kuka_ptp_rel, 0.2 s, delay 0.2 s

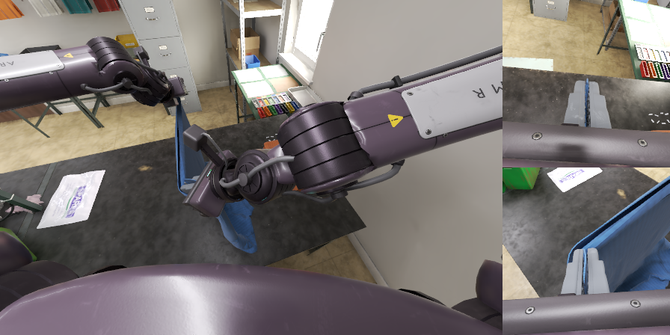R joints 124 23 -99 137 -33 -13 -45, 297 152 483, 21 75 -62, 96 -27 0, 3. L joints 126 56 -125 106 -49 -31 -26, 662 308 477, 82 17 -55, 30 -94 15, 3. Torso joints 937. Base. Head 4 54. Camera 129 8 798, 58 4 -81, 7 -100 0

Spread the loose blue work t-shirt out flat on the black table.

R: PTP_REL {A1 -2.21, A2 -4.34, A3 -1.06, A4 -2.06, A5 0.89, A6 -2.82, A7 -0.73}
R: GRIP(0.0)
L: PTP_REL {A1 -0.91, A2 2.60, A3 -1.25, A4 0.64, A5 2.15, A6 -0.65, A7 -2.76}
L: GRIP(0.0)
